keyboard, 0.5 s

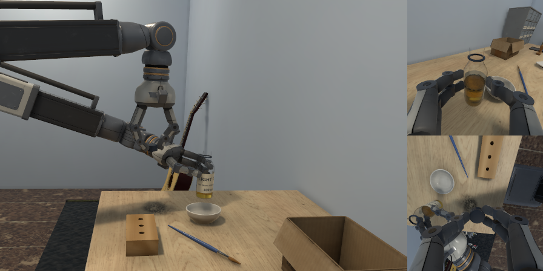R -108 172 874, 0 100 0, -93 0 -37, 20, tips 0 -17 144, 12 20 146, -12 20 146. L 10 255 956, 83 26 -49, -50 -1 -86, 34, tips 0 26 145, 12 -27 146, -12 -25 146. Camera 350, 1 17 99, 100 -6 0

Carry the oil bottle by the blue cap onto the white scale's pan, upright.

R> f3 w1 i1 l1 x15 L> a81 f7 s38 e7 x15
